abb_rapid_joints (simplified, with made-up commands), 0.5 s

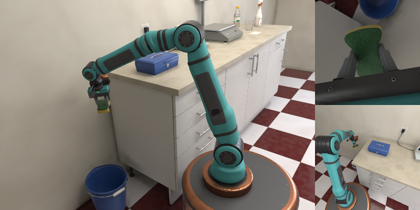R joints 23 15 99 -12 67 73, 701 -323 799, -8 -18 -98, 100 -3 -8, 41. Camera 459 1013 1421, -5 -90 -44, -99 8 -6
MoveAbsJ [23.3,14.8,99.3,-12.3,66.6,73.0], v10, fine, tool0;
g_MoveTo 41.1;

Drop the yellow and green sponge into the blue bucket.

MoveAbsJ [20.1,24.3,105.5,-20.0,53.0,83.8], v400, fine, tool0;
g_MoveTo 39.4;
